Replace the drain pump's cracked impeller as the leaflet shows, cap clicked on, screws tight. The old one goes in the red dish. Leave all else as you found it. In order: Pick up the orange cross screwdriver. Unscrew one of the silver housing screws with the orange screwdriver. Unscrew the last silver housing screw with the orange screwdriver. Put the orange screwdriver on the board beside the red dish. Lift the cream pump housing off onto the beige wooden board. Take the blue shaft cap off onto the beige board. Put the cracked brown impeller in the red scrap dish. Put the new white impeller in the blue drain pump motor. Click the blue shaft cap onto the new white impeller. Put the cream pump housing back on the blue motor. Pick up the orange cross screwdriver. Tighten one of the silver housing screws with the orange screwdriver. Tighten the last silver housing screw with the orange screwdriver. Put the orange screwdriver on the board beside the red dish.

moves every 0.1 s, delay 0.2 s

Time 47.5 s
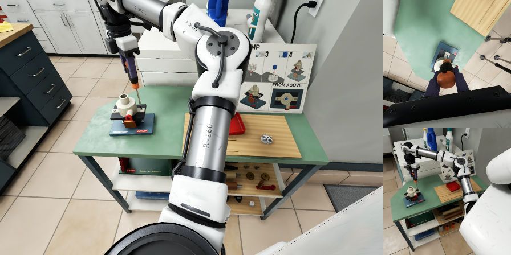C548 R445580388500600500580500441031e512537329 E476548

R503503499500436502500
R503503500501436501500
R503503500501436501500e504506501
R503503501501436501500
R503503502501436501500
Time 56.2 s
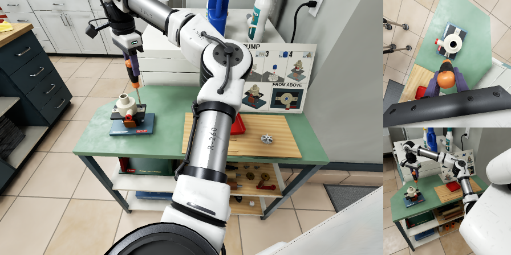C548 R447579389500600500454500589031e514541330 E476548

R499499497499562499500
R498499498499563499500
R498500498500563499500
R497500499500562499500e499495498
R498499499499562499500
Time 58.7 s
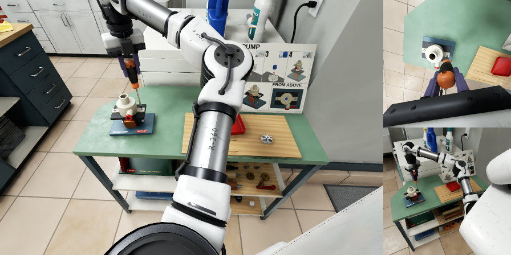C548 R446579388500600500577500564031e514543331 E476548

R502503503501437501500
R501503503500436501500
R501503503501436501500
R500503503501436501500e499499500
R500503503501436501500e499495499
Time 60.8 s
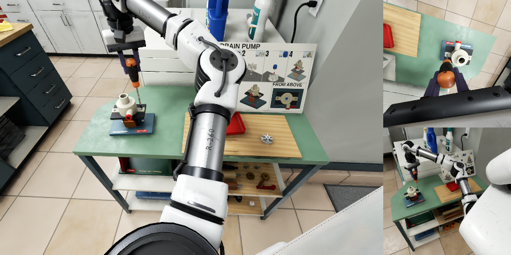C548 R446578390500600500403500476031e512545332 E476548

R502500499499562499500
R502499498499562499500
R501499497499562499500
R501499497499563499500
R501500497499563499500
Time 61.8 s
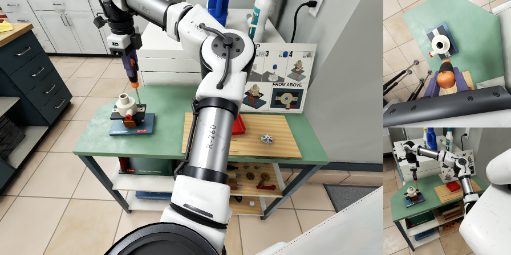C548 R447578388500600500540500592031e513536328 E476548

R497500499499562500500
R497501500499562499500e498501501
R497499500499563499500e497500501
R497500501499563499500
R497500502499562499500e497502502
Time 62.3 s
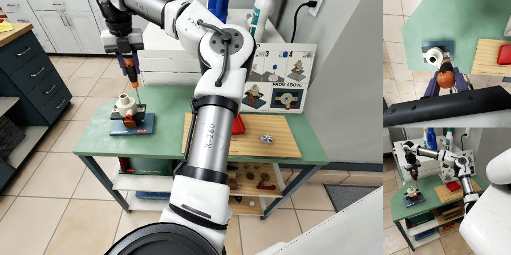C548 R446578388500600500600500503031e513535328 E476548

R498500502499562499500
R499503503499562499500e498500500
R499505503499559500500e500505502
R499505502500538500500e501507503
R499503501500511500500
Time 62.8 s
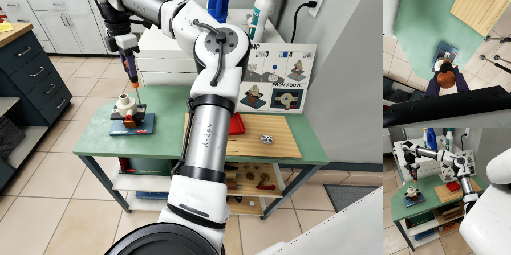C548 R445579389500600499548499412031e511536328 E476548

R500503500501477501500
R501503498501452501500
R501503498501440502500
R502503498501437501500
R502503499501436501500
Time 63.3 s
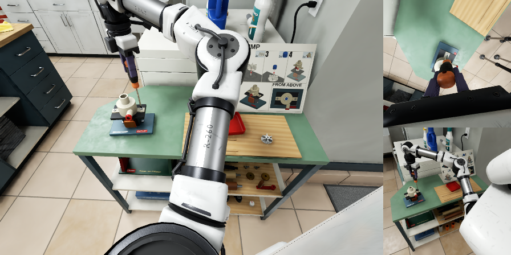C548 R445579388500600500580500439031e512538329 E476548

R503503499501436502500e506506501
R503503500501436502500
R503503500501436501500
R502503501501436501500
R503503501501436501500
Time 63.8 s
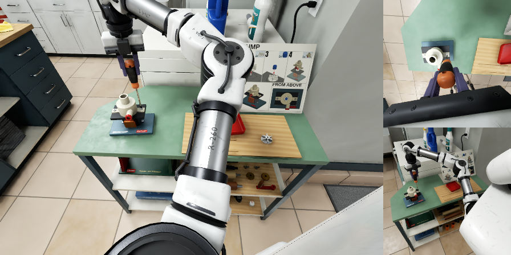C548 R446579388500600500589500545031e514542330 E476548

R503503502501436501500
R502503503501437501500
R501504503501437501500
R501504503501436501500
R500504503501436501500e499502501
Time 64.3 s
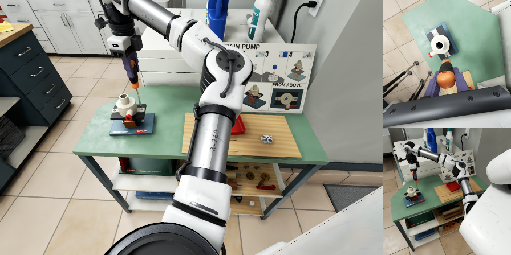C548 R447579388500600500499500600031e514546332 E476548

R500503504501436501500e499496499
R499503503501436501500e498498500
R498503503501436500500
R498503502501436500500
R498504502501437501500
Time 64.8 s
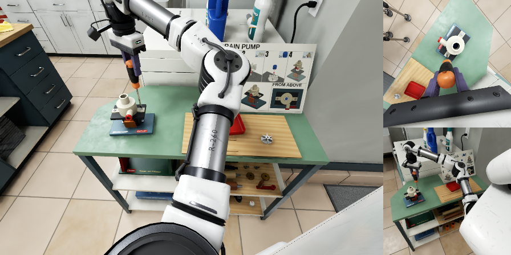C548 R447579390500600500409500542031e513546332 E476548

R498503502501437501500e499497499
R497503501501440501500
R498503501501461500500
R499503501500484500500
R500503501500496500500
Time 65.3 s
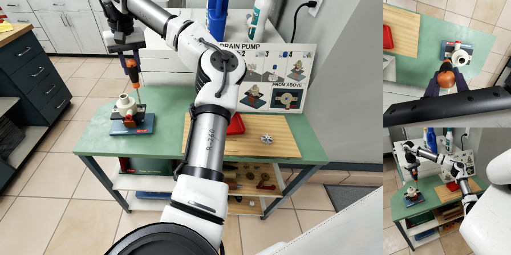C548 R446579390500600500414500448031e511546332 E476548

hold
hold
R500493500
R500482500500501500500
R498468497500510500500
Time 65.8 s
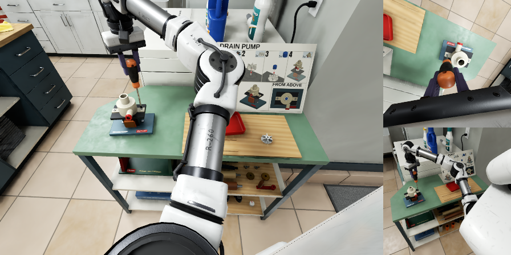C548 R446578390500600499416499446031e511546332 E476548

R495463494500523500500
R491474491500539499500
R488489488500551499500
R488499486499557499500
R488501486499559499500
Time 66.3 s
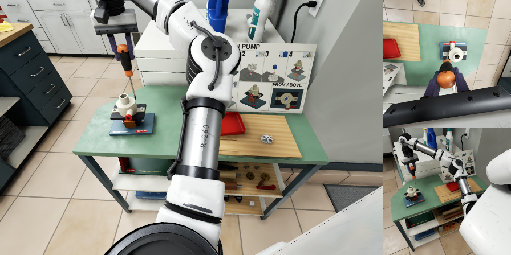C548 R442565387500600500400500494031e507538330 E476548

R488501486499560499500
R487501486499560499500e500487494
R487501487499559500500e499486493
R487500488499559500500
R487501493499559499500e493494498
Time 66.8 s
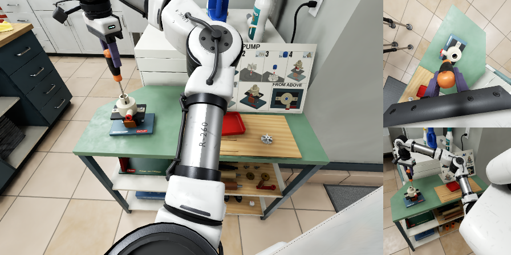C548 R436566379500600500446500584031e507532327 E476548

R486501499499560499500e489500503
R485502504499560499500e485500503
R485502508500559499500
R484501510500559499500e479499501
R484501511500559499500e479505504
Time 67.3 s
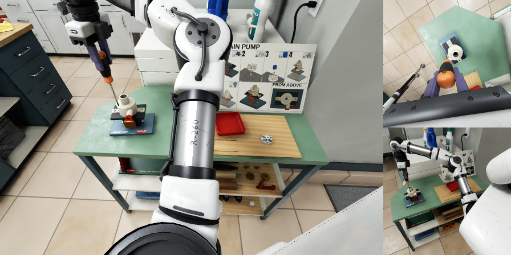C548 R429567379500600500547500588031e500530327 E476548

R484502511499559499500
R485502511499559499500
R485505510500558499500
R486510509500554499500
R490517506500536500500
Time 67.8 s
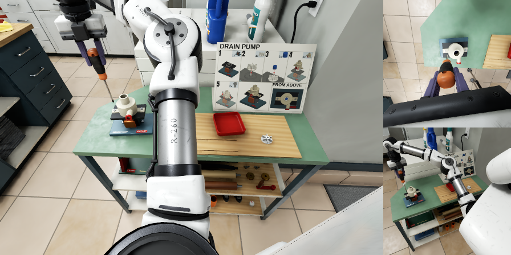C548 R421568385500600500600500502031e489531329 E476548

R496520503500517500500
R500514501
R500505500500501500500
hold
hold
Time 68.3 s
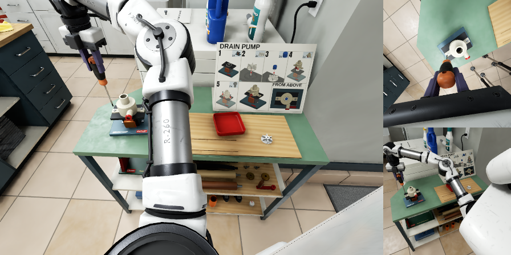C548 R418575386500600500595500469031e487534330 E476548

R501504500
R502508500500501500500
R501510499
R500508499
R500507499
R500507500
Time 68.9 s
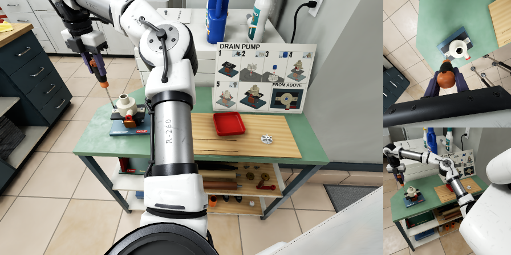C548 R418579386500600500595500468031e489535330 E476548

R500505500
hold
hold
R501504500500477500500
R501504499501454501500
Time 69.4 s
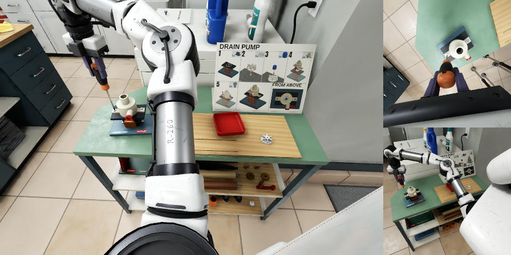C548 R418580386500600500595500468031e489535330 E476548

R502504499501443501500
R502503500500443501500
R502503501500443501500
R503503501500442501500
R503503501500442501500
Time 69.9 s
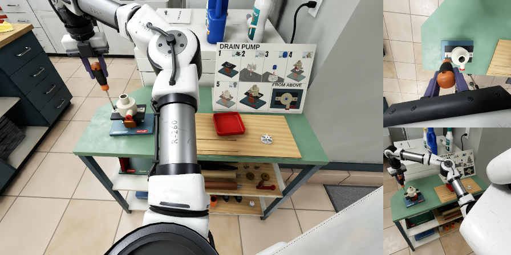C548 R419580386500600500588500547031e491538332 E476548

R502503502500443501500
R502503502500443501500
R501503502500442501500
R501503503500442501500
R500503503500443500500
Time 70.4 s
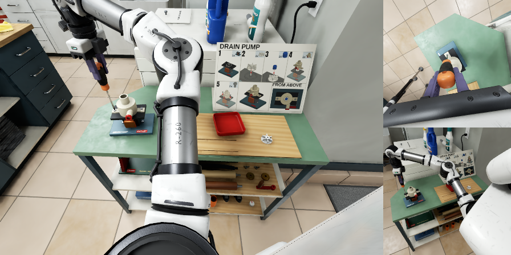C548 R420580386500600501506499600031e492542333 E476548

R500503503500443500500
R499503502501442500500
R499503502500442501500
R499503502500442501500
R498503502500443500500
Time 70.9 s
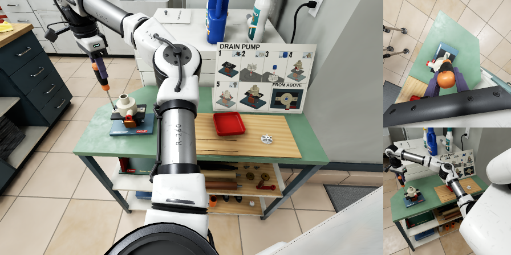C548 R420580388500600501418499557031e491545334 E476548

R498503501501443500500
R498503501501442500500
R498503501500446500500
R498503501500465500500
hold
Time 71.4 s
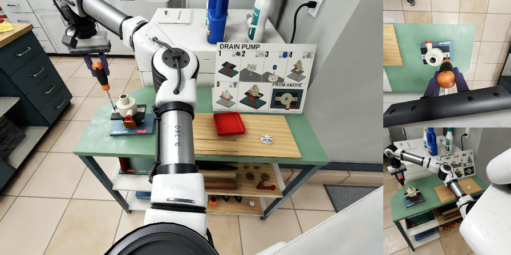C548 R419580388499600500409500460031e488547335 E476548

hold
hold
R500500500
R500497501500504499500
R501497501500524499500
R502498500500547499500
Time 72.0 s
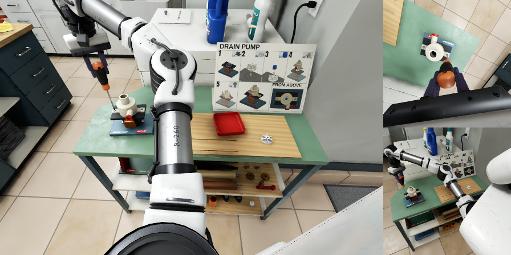C548 R419580388500600500418500442031e488547335 E476548

R503500499500560499500
R503500499499562499500
R503499499499562499500
R503499498499562499500
R502500497500562499500
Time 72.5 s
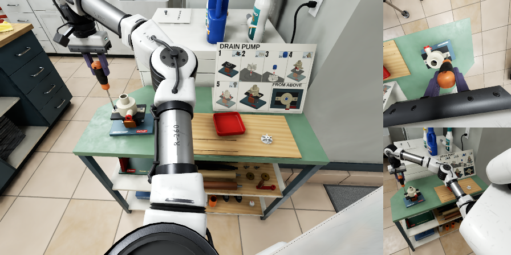C548 R420579388500600500404500526031e489545334 E476548

R501500497500563499500
R500499497499563499500
R500499497499562499500
R499500497499562499500
R498500498500563499500
